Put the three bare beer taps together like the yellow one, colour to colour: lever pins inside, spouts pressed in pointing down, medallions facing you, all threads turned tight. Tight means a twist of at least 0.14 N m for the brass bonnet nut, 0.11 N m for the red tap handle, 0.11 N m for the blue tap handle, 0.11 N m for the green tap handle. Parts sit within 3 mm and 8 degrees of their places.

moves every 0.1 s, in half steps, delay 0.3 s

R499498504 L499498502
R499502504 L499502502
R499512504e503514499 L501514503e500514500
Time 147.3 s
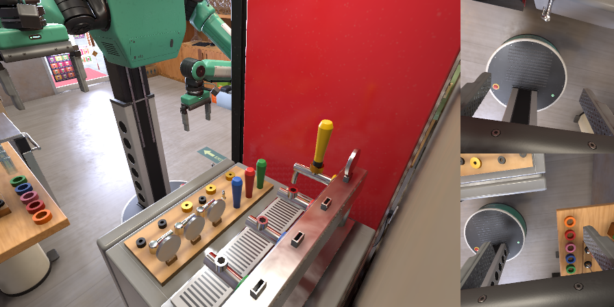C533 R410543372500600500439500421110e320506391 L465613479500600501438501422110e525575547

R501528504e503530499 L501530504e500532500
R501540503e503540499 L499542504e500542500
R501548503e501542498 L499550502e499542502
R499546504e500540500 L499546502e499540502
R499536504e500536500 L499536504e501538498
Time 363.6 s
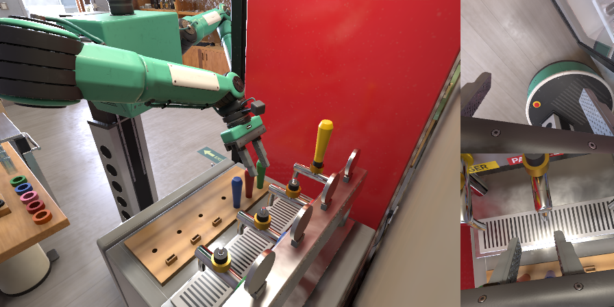C533 R517595381538587467434500425041e436517334 L511650561500600500502500400110e485529622

R487522553522500526500
R489530547524500524500e529522516
R489538539522500523500e526528513
R490540523518500519500e519538506
R492538509512500514500
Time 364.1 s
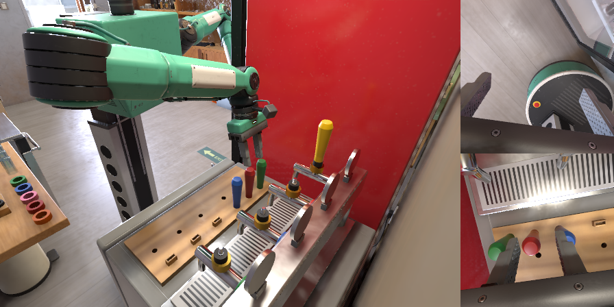C533 R514599397515598487434500425044e444521338 L511650561500600500502500400110e485529622

R496524502
hold
hold
hold
hold
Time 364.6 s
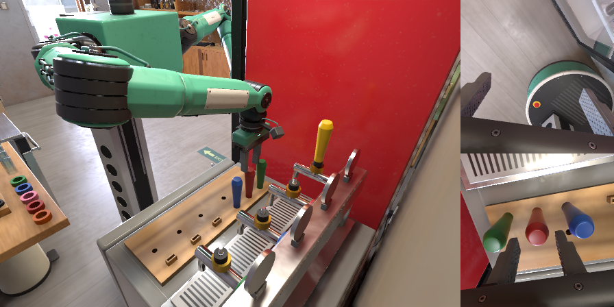C533 R512609402499600501434500425044e448528340 L511650561500600500502500400110e485529621

R497498497
R496498496
hold
hold
R499498499
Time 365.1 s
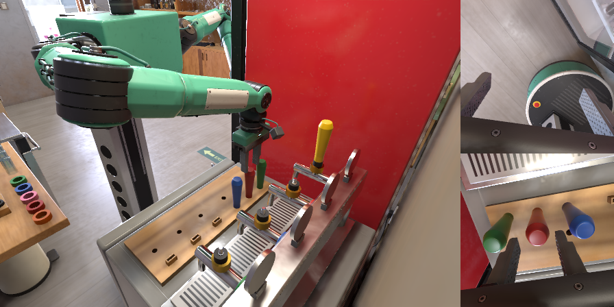C533 R512609402500600501434500425044e448528340 L511650561500600500502500400110e485529621

hold
R497500500
R497516500501500501500
R497534500
R497544500
R499542499
R497526500
hold
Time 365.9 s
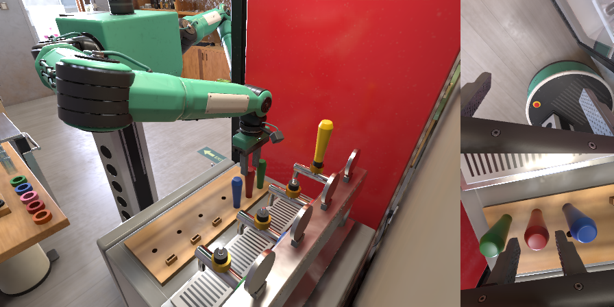C533 R512612402499600501434500425044e449530340 L511650561500600500502500400110e485529621

hold
R497498500500500500460
R499498499500500500460
R499498499500500500460
R496498499500500500490
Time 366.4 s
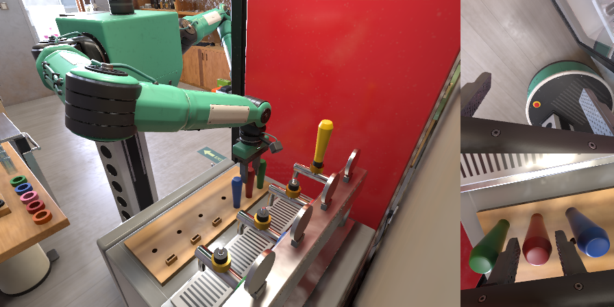C533 R512618402499600501434500425044e449534340 L511650561500600500502500400110e485529621

R496498499500500500490
R497498500500500500490
hold
hold
hold
hold
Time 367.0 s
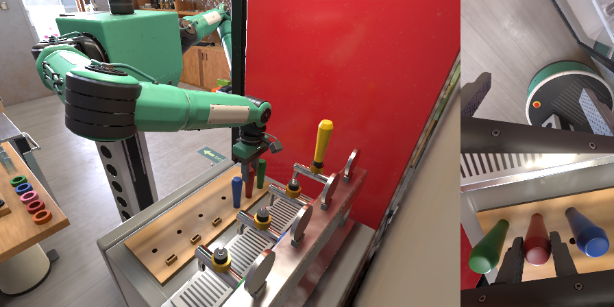C533 R512618402498600501434500425031e450534340 L511650561500600500502500400110e485529621

hold
R499480499
R497460497
R500442494501496499500
R502432489501490499500e490464496
R512418473500486500500e487458496
R521412457500484500500e481460494
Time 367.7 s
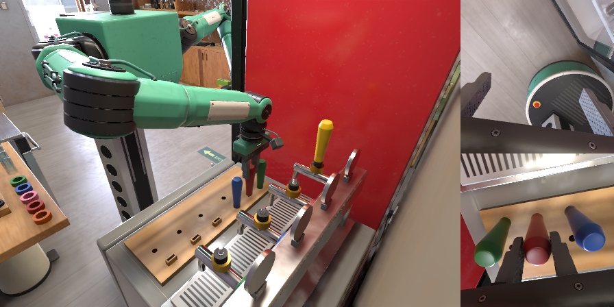C533 R512614402499600501434500425031e449532340 L511650561500600500502500400110e485529621

R526412445500482500500
R527414438500482500500
R530418435500482500500
R531422434499480499500
R532422432499480499500
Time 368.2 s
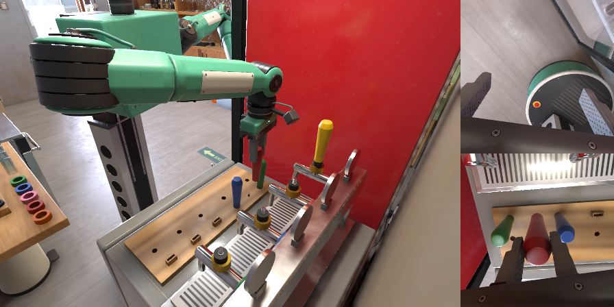C533 R517593394499600501444501417031e444522338 L511650561500600500502500400110e485529621

R532426429500482500500
R535430426500482500500
R532436426499482499500
R528452436499484499500e512484514
R523472448499488499500
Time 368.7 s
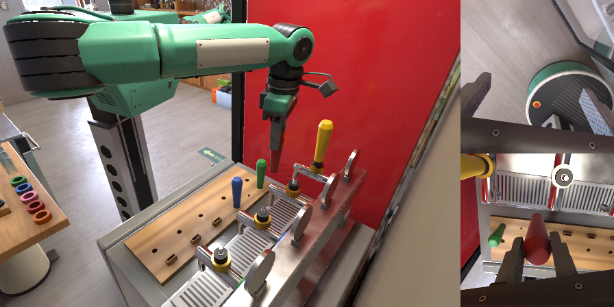C533 R526572376499600502460501408031e441516337 L511650561500600500502500400110e485529621

R513498468499492499500
R504520484
R497520494500498500500
hold
R497498500
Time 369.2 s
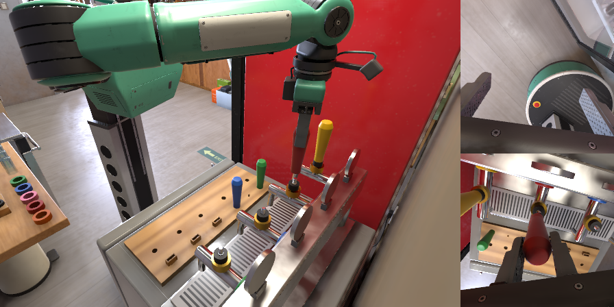C533 R534562361499600502473501404031e443513339 L511650562500600500502500400110e485529622

hold
hold
R496506499
R497512500499500501500
R497514500
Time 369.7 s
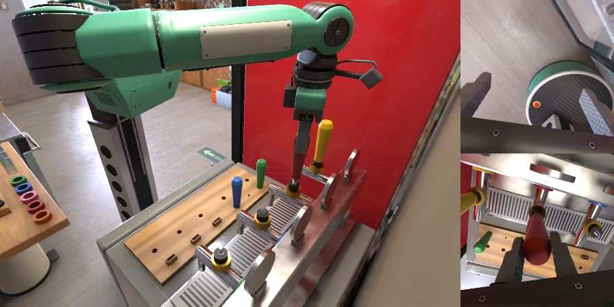C533 R534565360499600502474501404031e443514339 L511650561500600500502500400110e485529622

R497514500
hold
hold
R496502499499546499500
R496502499499594499500
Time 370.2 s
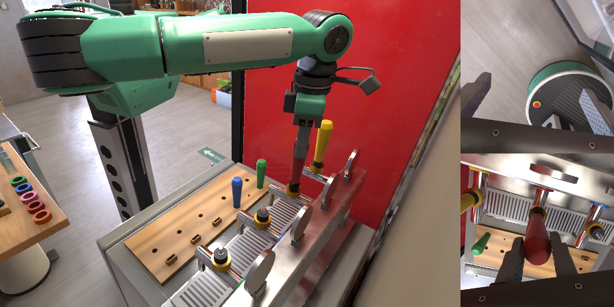C533 R534568360498600501474500404031e444516339 L511650561500600500502500400110e485529622

R497502497499610499500e502488504
R497502497500612500500
R497502497500614500500
R497504497499612499500e505486507
R496504499497612500500
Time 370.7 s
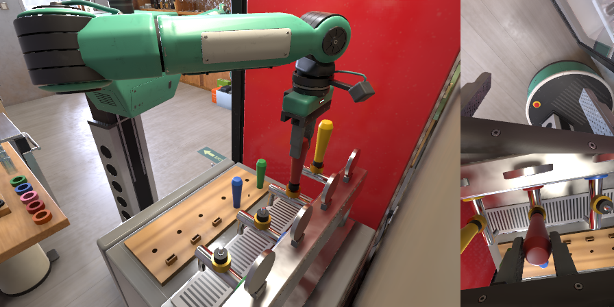C533 R534568360499600501428500431031e443514339 L511650561500600500502500400110e485529622

R496504499497612500500
R497502497500612500500e503484508
R497502497500612500500
R497502500497612500500
R497502500497612500500
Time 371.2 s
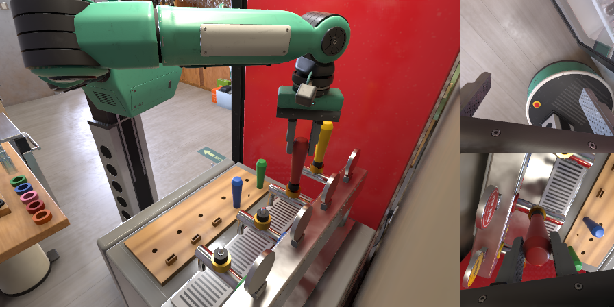C533 R534568360499600500404499528031e443511340 L511650562500600500502500400110e485529621

R497502497499612499500e505484510
R497502497499612499500
R497502497497612500500
R497502497497612500500e506480514
R497502497497612500500
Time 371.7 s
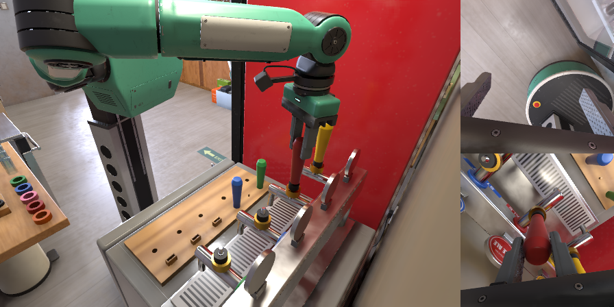C533 R534568360499600501476499597031e443506342 L511650561500600500502500400110e485529621

R497502497497612500500
R497502497497612500500
R497502497497612500500e508476518
R497502497497612500500
R497502497499612501500e506494508
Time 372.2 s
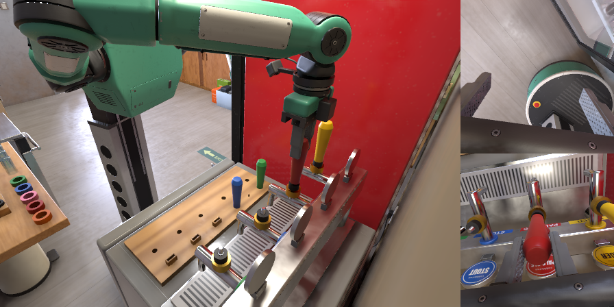C533 R534568361499600501572500570031e443501345 L511650562500600500502500400110e485529621

R496502499499612501500
R496502499500612500500e504504501
R496502499499612499500e506508500
R497502497500604500500
R497502497500564500500
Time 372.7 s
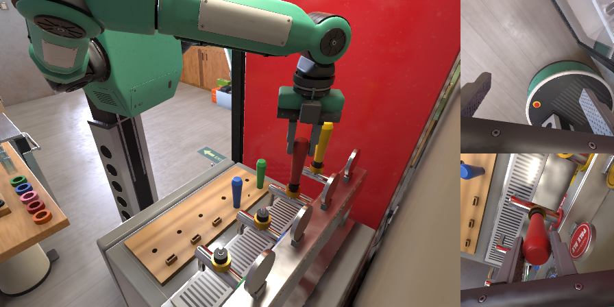C533 R534569360499600501596501472031e443496347 L511650561500600500502500400110e485529621

R499502499499524501500
hold
hold
R497502497500498500512
hold
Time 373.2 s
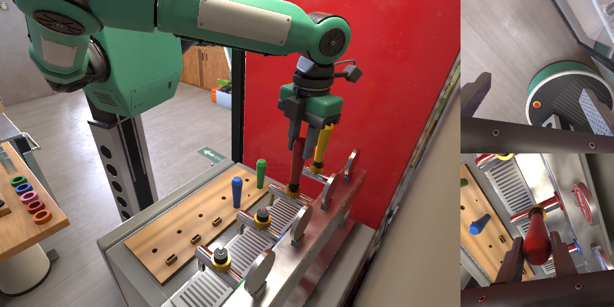C533 R534569360499600501555502416031e444496348 L511650562500600500502500400110e485529622

hold
hold
R496496502500492497500
R496496502501454499500
R496498499500412500500
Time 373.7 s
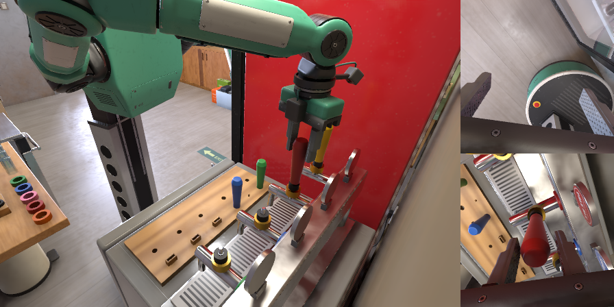C533 R534569360498600501555502416043e444496348 L511650561500600500502500400110e485529622

R497500497500392500500
R497500500501388501500
R497498500501388501500
R496498499500390500500
R496498499500390500500e503516494
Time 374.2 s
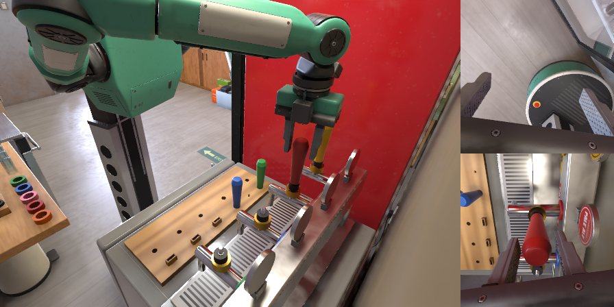C533 R534569360499600501590501457043e443500345 L511650561500600500502500400110e485529622

R496498499501388501500
R497496500503388500500
R497500500503390500500
R496498499500390500500
R497498500500388500500e503512497
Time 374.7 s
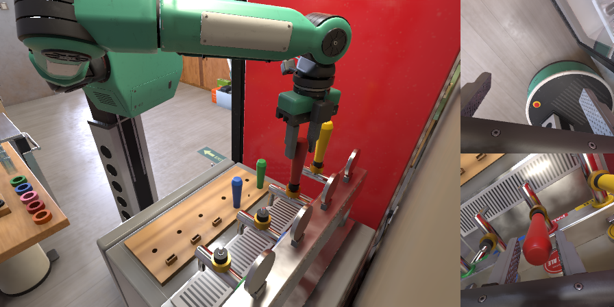C533 R534569360498600500582501557043e443505343 L511650561500600500502500400110e485529621

R497498500500388500500
R497498500503390500500
R496498499503390500500
R497500497501388501500
R497498500500388500500e506512500
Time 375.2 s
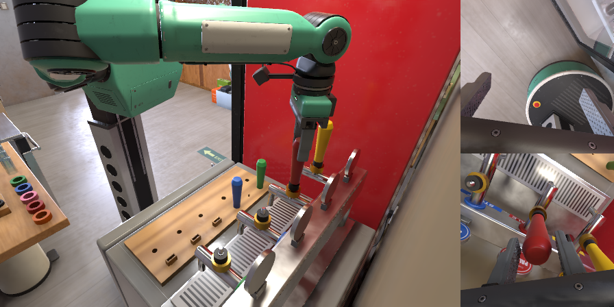C533 R534568360499600500492500600043e443509341 L511650561500600500502500400110e485529621

R497498500501388499500
R497496500501390501500
R496498499501390501500
R496500499500388500500
R496500499501388499500e506508500
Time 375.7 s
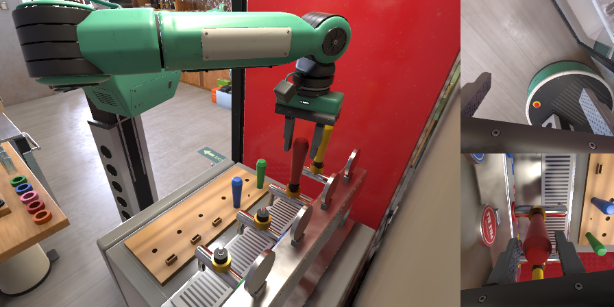C533 R534568360499600500410499543043e443513339 L511650561500600500502500400110e485529621

R499498499501390501500
R497496500501396501500
R497498500500434500500
R496500499
hold
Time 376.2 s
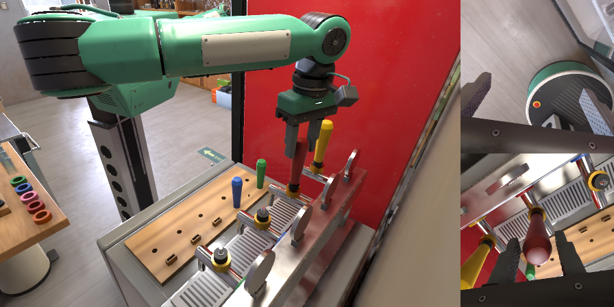C533 R534568360499600501417500444043e443516339 L511650561500600500502500400110e485529621

R496498499500500500460
R497498500500500500460
R497498500500500500468
hold
R499498499501508499500
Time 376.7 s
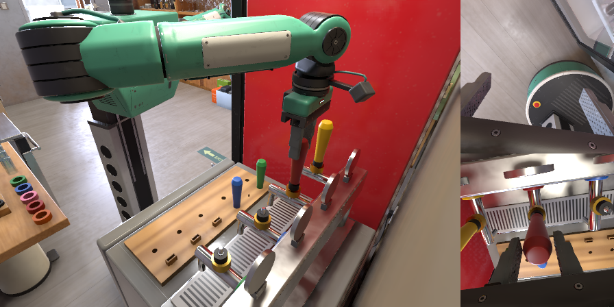C533 R534568360499600500437500422032e443518338 L511650561500600500502500400110e485529622

R497500497501548499500
R497500500500588500500
R497502500499606499500e503488506
R497502500499610499500
R497504497499612499500
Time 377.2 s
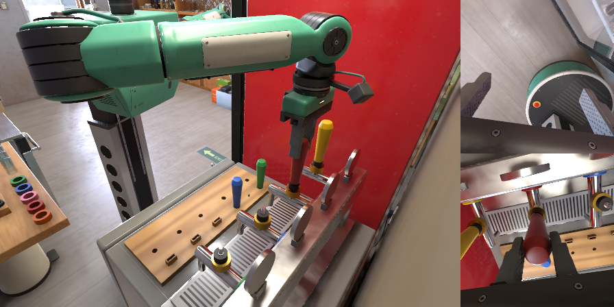C533 R534568360499600501426500433031e443517338 L511650561500600500502500400110e485529621

R497504497499612499500
R497504497499612499500e503486506
R497504497499612499500
R497504497499612499500
R497504497499610499500
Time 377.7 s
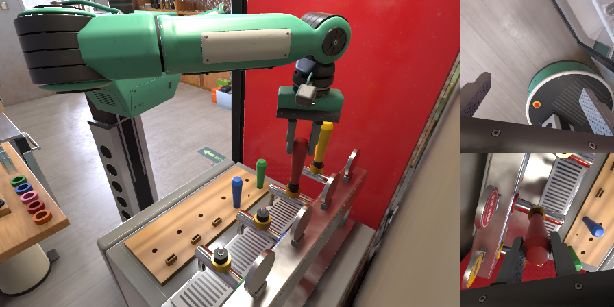C533 R534568360499600501404499528031e443515339 L511650562500600500502500400110e485529622

R497504497497610500500e503484508
R497504497497612500500
R496504499497612500500
R496504499497612500500
R496504499497610500500e503480511
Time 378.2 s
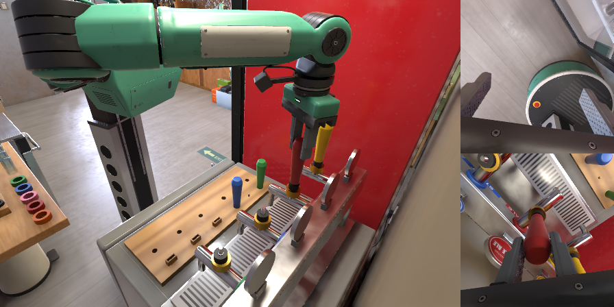C533 R534568360499600501476499597031e443511340 L511650561500600500502500400110e485529621

R496504499497610500500
R496504499497612500500
R496504496499612501500
R496504496499612501500
R496504499499612501500e508480515
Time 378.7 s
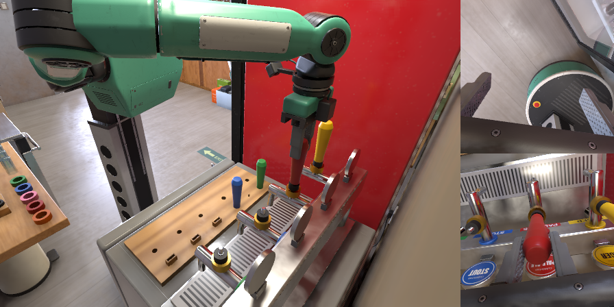C533 R534568361499600501572500569031e443506342 L511650561500600500502500400110e485529621

R496502499499612501500
R496502499499610501500
R496502499499610501500
R496502499499604501500e508478518
R496502499500566500500
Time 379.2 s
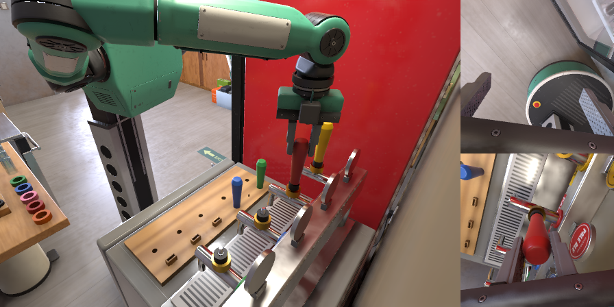C533 R534569360500600501596501472031e443501344 L511650561500600500502500400110e485529621

R496502499500524500500
hold
hold
R496502499501498501512
hold
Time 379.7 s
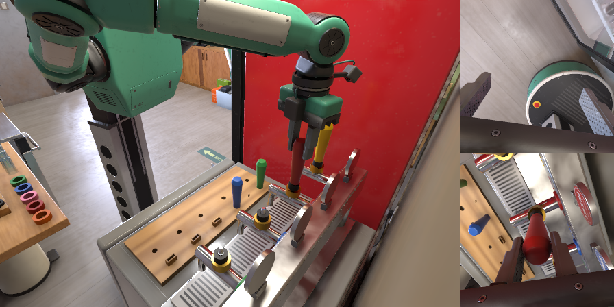C533 R534569360499600501555501416031e443496347 L511650562500600500502500400110e485529621

hold
hold
R497498500500492500500
R497498500500454500500
R497498500500412500500
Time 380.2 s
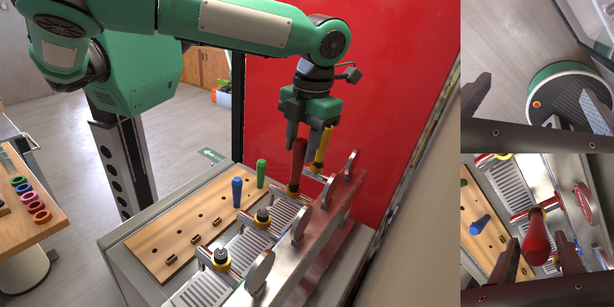C533 R534569360499600501555502416043e443497347 L511650561500600500502500400110e485529621

R497498497500392500500
R496498499500390500500
R496498499501388501500
R497498500501388501500
R497500500501390499500e503518494
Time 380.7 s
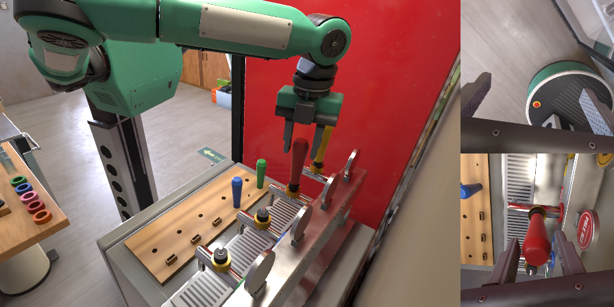C533 R534569360498600501594502467043e443500345 L511650561500600500502500400110e485529621

R497498500501390499500
R496498499500388500500
R496498499501388501500
R497498497501388501500
R499498499503390500500e501514496
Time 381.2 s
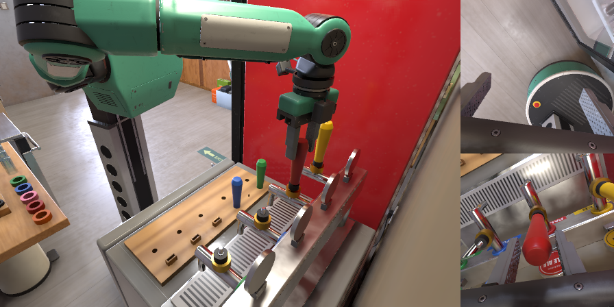C533 R534569360499600500576501565043e443505343 L511650561500600500502500400110e485529622

R497498500501390499500
R496498502500388500500
R497498500500388500500
R499498499501388501500
R497498497501390501500
